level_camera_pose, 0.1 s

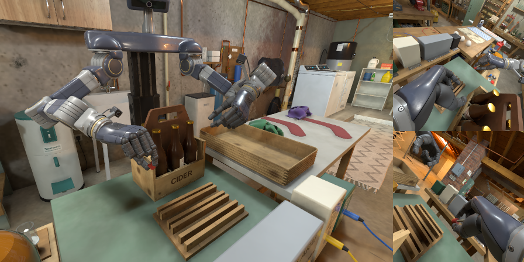R -110 257 427, 52 83 -19, 78 -56 -28, 4, tips 15 34 124, 16 59 125, 6 45 63, -10 42 56, -22 42 51. L 58 187 577, -81 58 4, -7 -16 98, 20, tips 15 -23 125, 15 -72 125, 6 -44 74, -10 -40 66, -21 -39 59. Base. Camera 463, 1 36 93, 100 -3 0
R472564357552583481578444472004t500500500i500500500m500500500r500500500l500500500 L514547394419558504493484598020t500500500i500500500m500500500r500500500l500500500 B500500500

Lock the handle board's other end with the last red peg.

R478557365565574485571433477000t502512497i502489496 L509549388411545502493481598019i499500500r500500499
